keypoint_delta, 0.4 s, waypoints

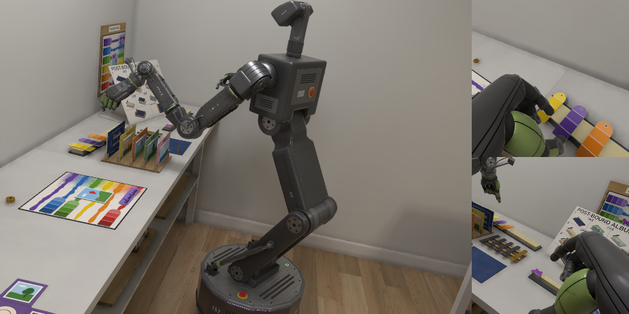R 26 503 2207, -35 82 -45, -90 -44 -9, 50, tips 15 2 124, 15 91 125, 6 44 74, -10 40 66, -21 39 60. L -438 548 1784, -28 92 27, 67 -1 74, 19, tips 15 -23 124, 15 -70 125, 7 -43 74, -10 -41 66, -22 -39 59. Base. Camera 727, 6 36 93, 99 -16 0

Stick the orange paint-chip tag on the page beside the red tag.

R500500500497498500505502501t500501500i500501501m500500499r500500500l500500500 L462595571489510470517510444t499501500i500500500m500500500r500500500l501500499 B500500500
